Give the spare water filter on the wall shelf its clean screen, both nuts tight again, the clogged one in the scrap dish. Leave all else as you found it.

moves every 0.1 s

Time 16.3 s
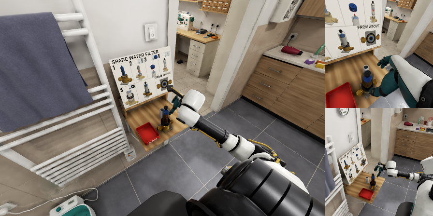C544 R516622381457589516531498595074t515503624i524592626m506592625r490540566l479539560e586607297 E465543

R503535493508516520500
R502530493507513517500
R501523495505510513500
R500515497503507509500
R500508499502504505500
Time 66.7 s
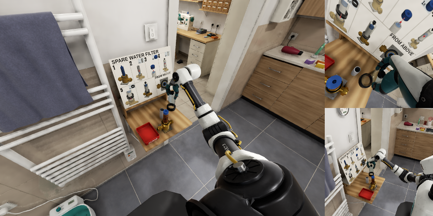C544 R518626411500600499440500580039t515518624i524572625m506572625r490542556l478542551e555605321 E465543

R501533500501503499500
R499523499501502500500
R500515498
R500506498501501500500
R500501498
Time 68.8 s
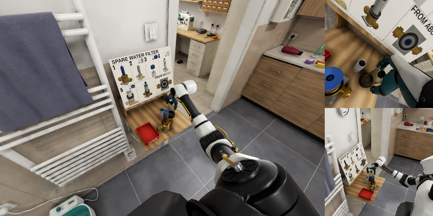C544 R518645411500600500443500582061t515508625i524584625m506584626r491541560l478540554e553611316 E465543

Rl501500503
R500496499r500500504l500500503
R500492499l500500502
R499484499500501500500r500500502
R499477498500502500500
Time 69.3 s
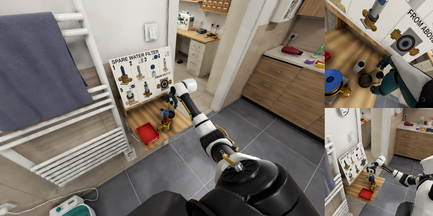C544 R518642411500600500444500583060t515509625i524584625m506584626r491540565l478540558e553611316 E465543

R500470498500506500500l500500501
R500465498500511500500
R498465496500518500500t500504500i500495500m500495500
R496470492500525500500
R494478486500531500500t500504500i500495500m500495500
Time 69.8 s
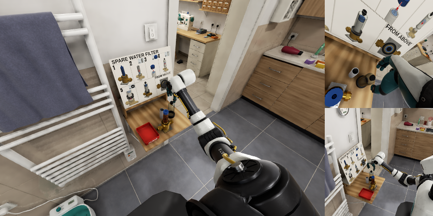C544 R517627409500600500470500595053t515512625i524580625m506580626r491540566l478540559e552610318 E465543

R493483480500534500500t500504500i500495500m500495500l501499501
R491489475500535500500t500504500
R489493472500535500500t500499500i500499500m500499500
R488497471499535500500t500505499i500497499m500497499l500500499
R488498471499535499500t500500499i500499500m500500499l500501500
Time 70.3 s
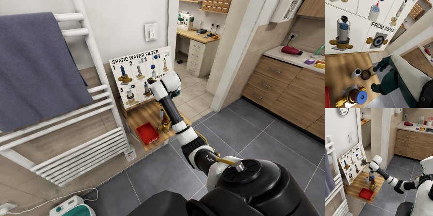C544 R513623397499600501529500596044t515516624i524576625m506576625r491540566l479539559e535618312 E465543

R489501471499535499500t500505499i500497500m500497499l500500499
R489503471499534499500t500500501i500501500m500501500l500500501
R490505474499532499500i500501500
R492506479499528499500t500499500
R495505485500521499500
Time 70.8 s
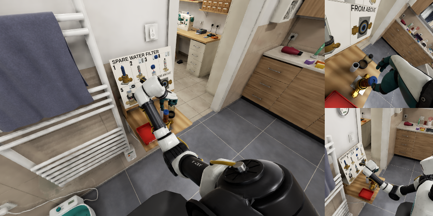C544 R509626386500600500574500567043t515517625i524576625m506576625r491540566l479539560e517620306 E465543

R497504491500514500500l500500499
R498502495499507500500
R499500497499503500500
hold
hold
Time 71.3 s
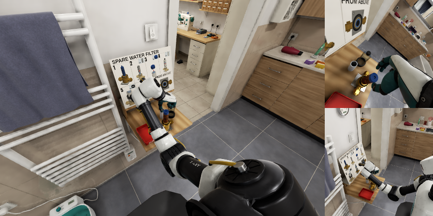C544 R508627384500600500581500559044t515517624i524576625m506576625r491540566l479539559e514619306 E465543

R500501499500501500500
R500505499500503500500
R500509498500505500500
R499511498500506499500
R499510498500505499500
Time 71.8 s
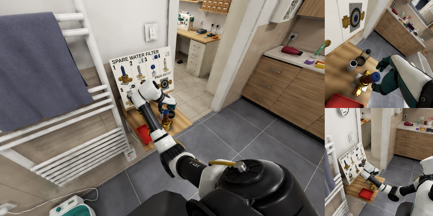C544 R508631384500600500584500553044t515517624i524576625m506576625r491540566l479539559e514620305 E465543

R499506498501503500500t500505500i500495500m500496500
R500503498
R500500498500501500500m500496500
Rt500503500i500495500m500496500
R499498499500500500500t500503500m500496500
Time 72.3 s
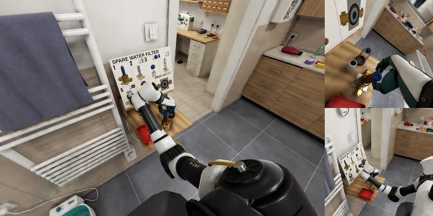C544 R508633384500600500586500551032t515522624i524569625m506571625r491540566l479539559e514620304 E465543

Rt500503500i500495500m500496500
Rt500503500i500495500m500496500
Rt500503500i500495500m500496500
Rt500504500i499500500m500501500
Rt500506499i499496499m500498499
Rt501520494i498489496m500491496r499500498l500500498
Rt503532488i498482494m499484494r499500497l501500497
R500498499500499500500t504535486i497480493m499483493
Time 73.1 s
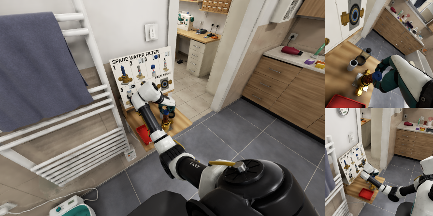C544 R508633384500600500586500552023t516527624i524565625m506566624r490540564l479539558e514620304 E465543

R500497499500495500500t503535485i497480493m499482493r500500497l501501497
R500497498500488500500r500500497
R500497498500472500500m500483493l500500498
R500497498500456500500r500501497l500500498
R501497498501448500500
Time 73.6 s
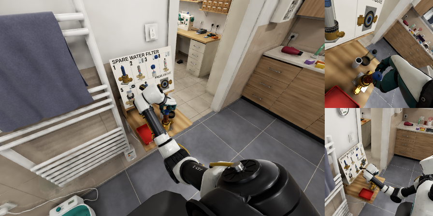C544 R508633384500600499562500578023t516528624i523565625m506566625r490540560l479540554e520624301 E465543

R501497499501446500500r500501497l500501498
R501497499500446500500
R500497499500446500500
R500497499500446501500r500501499l500501499
R500497499500446501500
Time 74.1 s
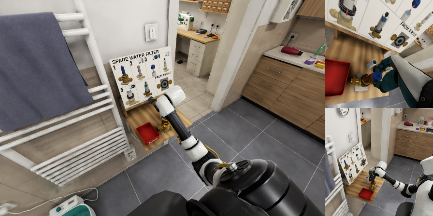C544 R508633384501600500474500597023t516527624i523565625m506566625r490541557l478541552e550624301 E465543

R500497499500446501500
R500497499500446501500r500501499l500501499
R500497500500447501500
R500497500499447501500
R500497500499447501500
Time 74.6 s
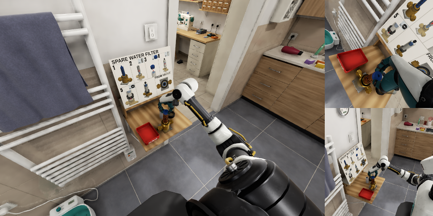C544 R507633384501600500407501538023t516528624i524565625m506566625r490543556l478542551e568609312 E465543

R500497500500447501500
R500497500500449501500
R500497500500453501500t501527490i498485495m499487495
R499497500500468500500t500509498i499495499m500495499
R499497499500482500500t500499500i500501500m500501500
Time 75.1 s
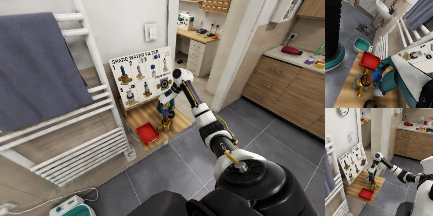C544 R508633384499600500408500460023t516527624i524565625m506566625r490543556l478542551e551604323 E465543

Rt500497500i500503500m500503500
Rt499496500i500505500m500505500
Rt498492500i500509500m500510500r500500503l501498503
Rm500506500r500499504l501497504
Rt499496500i500504500r500498507l500498504
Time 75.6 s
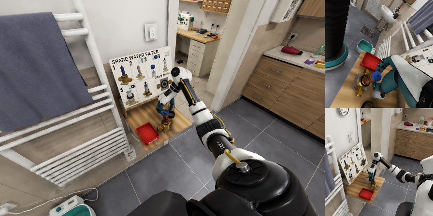C544 R507632384499600500411500455041t515519624i524574626m506575625r490542558l478540553e549603324 E465543

Rr500499504
Rt500501500r500500504l501498503
R501498498r500500502l501499503
Rr500500502
Rr500500502
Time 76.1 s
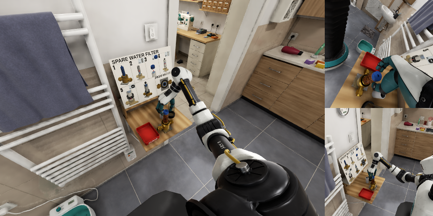C544 R508632384500600500411500455041t515518624i524575626m506575625r490541564l479538558e549603324 E465543

Rl500500501
Rr500499501l500500501
Rl500500501
R499498499500505500500
R499498499500515500500
R500498499500529499500
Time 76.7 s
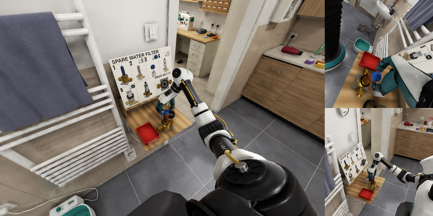C544 R508632384500600500405500468041t515519624i524575626m506575625r490540566l479539559e552604323 E465543

R501499499500544499500
R501499498500552500500
R500498498501554501500
R499498498501553501500
R498498499501553501500
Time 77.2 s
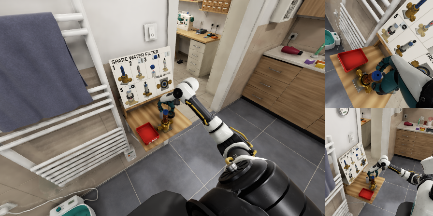C544 R508632384500600500415500552041t515519624i524575626m506575625r490540566l479539559e569609311 E465543

R498499499500554500500
R498499499500554500500
R499499499500554499500
R499498499500555499500
R499499499500555499500t500501500i500498500m500499500
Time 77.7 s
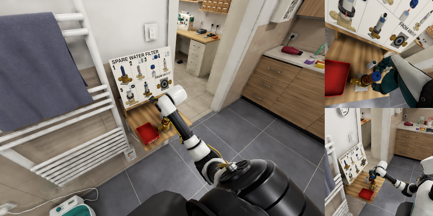C544 R508632384498600500492500600041t515519624i524575626m506575625r490540566l479539559e548625301 E465543

R499499499500556499500t500505500i500494500m500495500
R499499498499558498500
R499499498499557498500t500505500i500494500m500495500
R498499498499555499500t500504500i500494500m500495500
R499499499499542499500t500501500i500494500m500495500
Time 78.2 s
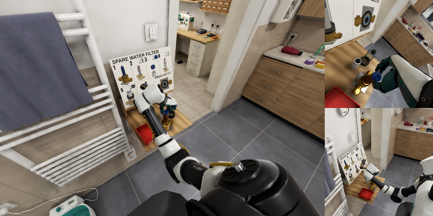C544 R508632384499600501576500565028t515524625i524566626m506568625r490540566l479539559e519623302 E465543

R499498499499525499500t500499500i500494500m500495500
R500498498499505499500i500499500m500495500
R499498497500488499500t500503499i500498499m500500499
R499499497500469500500t501508499i499496499m500498499r500500499
R499498498500453500500t501512498i499493498m500496498r500500497l501501498
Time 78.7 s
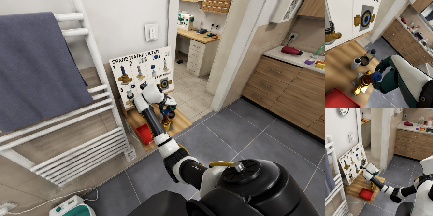C544 R508633384500600500572500569026t515524624i524565626m506566625r490540566l479539559e518623302 E465543

R500498499500444500500t500508499m500496499
R500498499500440500500t500508498m500496498r500500497l501501497
R500498499500441500500t500509498i499492498m500495498r500500497
R500498498500443500500t500511498l500500498
R499498498500445501500r500500497l500500498
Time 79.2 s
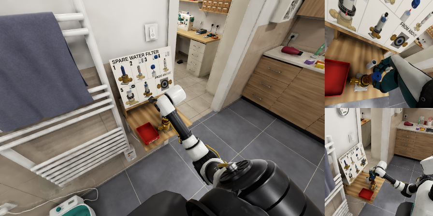C544 R508632384501600500474500597024t516525624i525564626m506565625r490540561l479540555e546625301 E465543

R500498498500445501500l500500498
R500498498500445501500r500500497l500501498
R500498498500446501500
R500498499499447501500r499501498l500501498
R501498499499447501500
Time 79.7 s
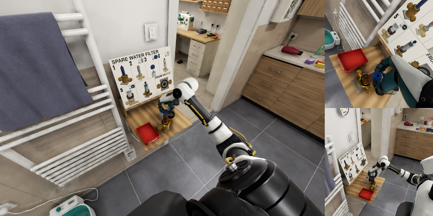C544 R507632384501600500411501545024t515526624i525564626m506565625r490540558l479541553e568610310 E465543

R501498499499446501500
R501498499500447500500r500501499l500501499
R500498499500448500500t500508498i498493498m500496499
R500498499500462500500t500503499i499497499m500498499
R500497499499478500500t500499500i500501500m500501500r500499501l500499501
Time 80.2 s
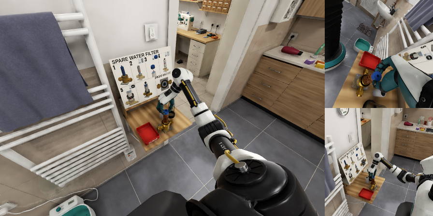C544 R508632384500600500409500459025t516525624i525565626m506565625r490541556l478542551e552604323 E465543

R501498499499499500500t500498500i500503500m500503500
R501498498500516500500t499496500i500504500m500505500
R501498498500534500500t499491500i500511499m500510500r500500503l501499502
R501498498500547500500t500495500i499510499m500507500r500499504l501498503
R500498498500553500500t500497500i499505499l501499505
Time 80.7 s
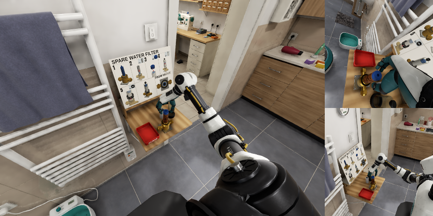C544 R508632384500600500400500505042t515518625i524576625m506575625r490540560l479539554e561606318 E465543

R499498498500554500500i499500500r500500505
R498498499500554500500l500500503
R498499499501554500500r500501503
R498499499501554500500t500501500r500500502l500500502
R499499499501555500500
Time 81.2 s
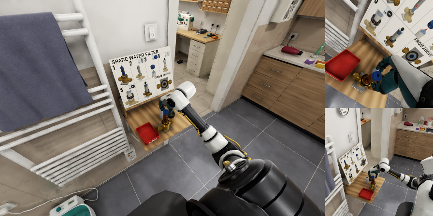C544 R508632384499600500444500583042t515518624i524575625m506575625r490540565l478539559e565616305 E465543

R499498500500554500500r500500501
R499499499500555499500
R499499499499555499500t500505500i500495500m500496500
R499500498499556499500
R499499499499557498500t500505500i500495500m500496500
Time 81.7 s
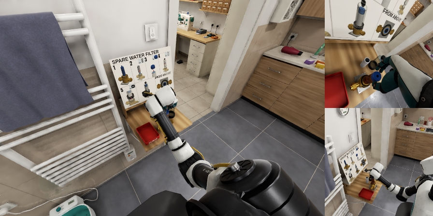C544 R508632384498600500536500593033t515523625i524571625m506572625r490540566l478539559e532627299 E465543

R499499498499556498500t500505500i500495500m500496500
R498498498499552498500t500501500i500495500m500496500
R499498498500537499500t500499500i500495500m500496500
R499498499500519499500i500495500m500496500
R500499498499499499500i500500499m500496500
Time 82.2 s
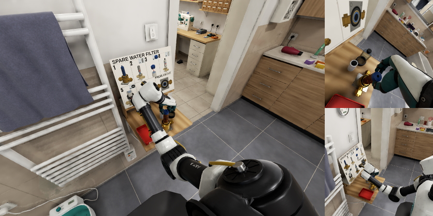C544 R508632384500600501584500554028t515523625i524565626m506566625r490540566l478539559e515621304 E465543

R499498498499483499500i500501500m500495500
R499499498499464500500t501505499i500497499m500499499
R499498498500450500500t501510498i499494499m500498498r500500498l500500498
R500498498500443500500t501513497i499492498m500496498r500500497l501500497
R500498499500441500500
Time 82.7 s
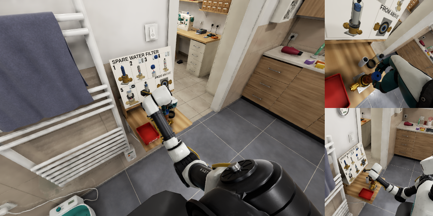C544 R508632384501600500526500597025t516525624i524566625m506565625r490540564l479539557e528626299 E465543

R499498499500442501500r500500497l501501497
R499498498500444501500r500500497
R499498498500445501500l500500498
R499498498500446501500t500510498r500500497l500500498
R500498498499446501500
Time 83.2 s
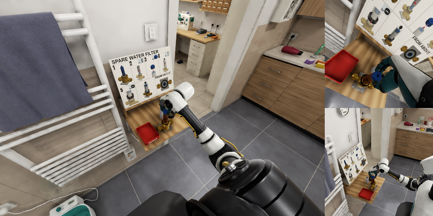C544 R507632384501600501435500576025t515526624i524565625m506565625r490540560l479540554e562618304 E465543

R500498498499447501500r500501497l500501498
R500498499499447501500
R500498499499447501500
R500498499499447501500i499492498r499501499l500501498
R500498499500448500500
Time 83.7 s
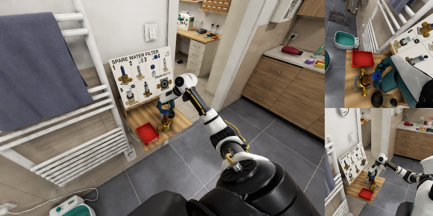C544 R507632384500600500400500495025t515526624i524565625m506565625r490541557l478541552e563607317 E465543

R500498499500452500500t500507499i499494499m500497499r500501499l500500499
R500497498500466500500t500502500i500498500m500499500r501500500l500499501
R501497498500482500500t500499500i500501500m500501500r501499501
R501498498500493500500t500497500i500504500m500504500r500499501
Rt500495500i500507500m500507500
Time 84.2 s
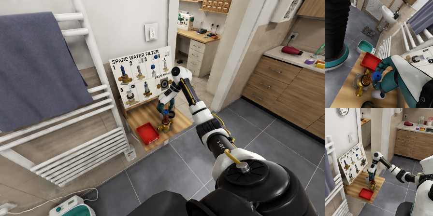C544 R508632384500600500411500455028t515524624i524567626m506567625r491541558l478541552e549603324 E465543

Rt500493500i499509500m500509500r499500503l500500502
Rt500496500i499506500m500506500r500499504l501499505
R499498499l501499505
Rr500501504l500500503
Rr500501504l500500502
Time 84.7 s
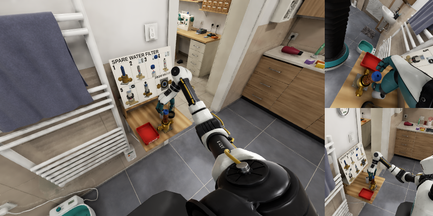C544 R508632384500600500411500454042t515518624i523575626m506575625r490540563l478540557e549603324 E465543

R500498499l500500502
Rl501499502
Rr500500501
R499498499
hold
hold
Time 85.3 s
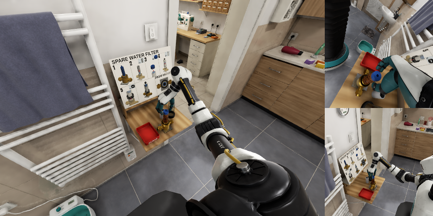C544 R508632384500600500411500455042t515518624i523575626m506575625r490541566l479539559e548603325 E465543

R500498498500507500500
R500498498501517500500
R501499498501531499500
R501499499500545499500
R500499498500553500500
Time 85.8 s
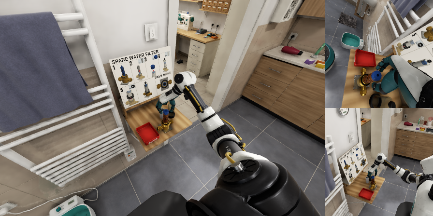C544 R508632384501600499400501502042t515518624i523575626m506575625r490541566l479539559e560606319 E465543

R499498498501554501500
R498498498501553501500
R498498499500555501500
R498498499500556500500
R499499499500556499500
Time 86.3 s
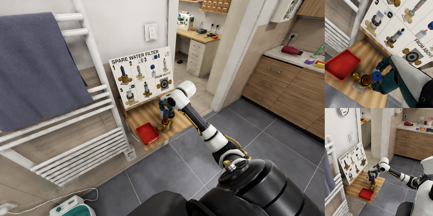C544 R507632384500600499443500582042t515518624i523575626m506575625r490541566l479539559e565616306 E465543

R499499499501555499500
R499499499500555499500
R499499499500555499500t500504500i500496500m500497500
R499499499499556499500t500505500i500494500m500495500
R499499498499558499500t500505500i500494500
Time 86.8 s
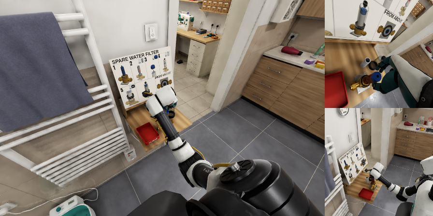C544 R508632384498600500534501594034t515522624i523571626m506572625r490541566l479539559e532626299 E465543

R499499498499557498500t500504500i500494500m500495500
R499499498499553498500t500504500i500494500m500495500
R498498499499539499500t500499500i500494500
R499498499500521499500i500494500m500495500
R500498498500501499500t501503499i500498499m500499499
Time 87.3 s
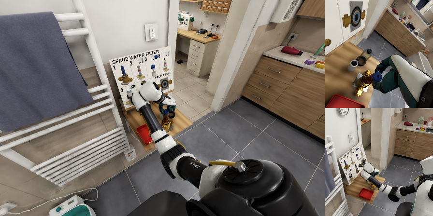C544 R508632384500600501584500554027t514523624i524564626m506566625r490541566l479539559e515620304 E465543

R499498497499484499500t501508499i500497499m500498499r500500499l500500499
R499499497499466500500t501513498i499495498m500496498r500500497l500500497
R499498498500451500500i499493498l501500497
R500498499500442500500i499492498m500493498r500500497
R500498499500440500500r500500497l501501498
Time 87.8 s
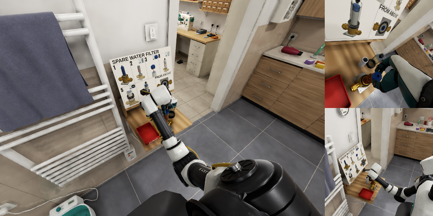C544 R508632384500600499528500596024t516526625i524564626m507566625r491540562l479539556e527626300 E465543

R500498499500441500500t499511497l500500498
R500498498500443501500m499495499r499500497l500500498
R500498498500444501500t499512497r499500497l500500498
R500498498500445501500
R500498499500445501500r500501497l500501498
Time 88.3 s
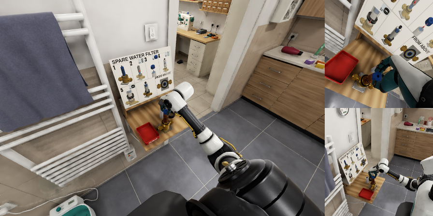C544 R507632384501600500437501577024t516525624i524564626m506565625r490540558l479540553e561619305 E465543

R501498499500446501500
R501498499500447501500
R501498500499447500500t498511497r500501499l500501499
R501498500499447500500
R501498500500447501500
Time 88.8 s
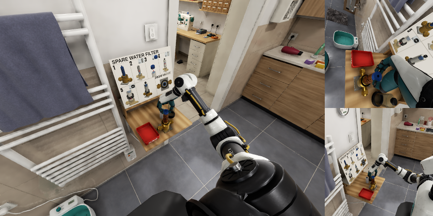C544 R507632384501600500400501506024t515526624i524564626m506565625r490542556l478541551e563607317 E465543

R500498500500450501500t499508498i499494498m500496498r500501499
R500498500500464500500t500503500i500498500m500499500r500501500
R500497500499481500500t500499500i500501500m500501500r500499500
R500498500499503500500t500497500i500503500m500503500
R500498500500520499500t499495500i500505500m500505500r500499500
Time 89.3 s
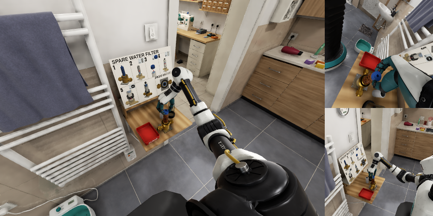C544 R508632384500600500407500463029t516523624i525567626m506567625r490541556l478541551e551604324 E465543

R501498499500537499500t499491500i500511499m500508500r500499504l500499504
R501498498500549500500t499495500i499511499l500499503
R500498497500553500500t499498500i499505499r500499507l500500504
R499498498500554500500i499500500l500500503
R498498499501555500500t500501500r500500504l500500503
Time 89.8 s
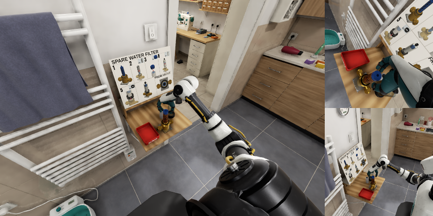C544 R508632384501600499411501545042t515518624i524576625m506575625r490540564l478540556e567609312 E465543

R498499499501555501500r500500502
R498499499501556500500r500500502l501499503
R499499499500555500500
R499499499500555499500
R500499499500555499500
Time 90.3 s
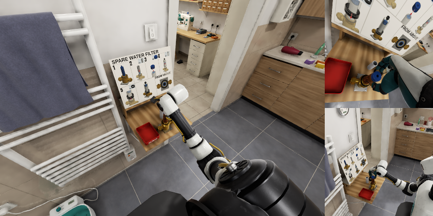C544 R508632384499600500484500599042t515518624i523575625m506575625r490540566l479539559e550624302 E465543

R499499499499555499500t500505500i500495500m500495500
R499499499499557499500
R499499498499558498500t500505500i500495500m500495500
R499499498499556498500t500504500i500495500m500495500
R498499498499548498500t500504500i500495500m500495500
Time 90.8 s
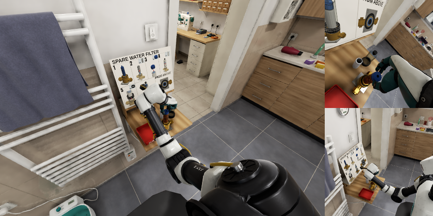C544 R508632384499600500572501569029t515524624i523568625m506568626r490540566l479539559e520623302 E465543

R499498498499532499500t500501500i500495500m500495500
R499498498t501499500i500495500m500495500
R500498498500494499500t501503499i500499500m500498499
R499499498500477499500t501509498i500499499m500497498r500501499l500500499
R499499498500459500500t501514497i499497498m500496497r500500497l500500497
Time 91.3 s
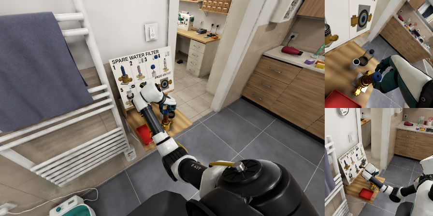C544 R508632384500600500572500570026t516525624i524566625m506566625r490540565l479539559e516622303 E465543

R500498499500447500500i499495498m500495498l501500497
R500498499500441500500t499511498r500500497
R500498499500440500500r500500497l501501498
R500498499500442500500l500500498
R500498499500444501500r500500497l500500498
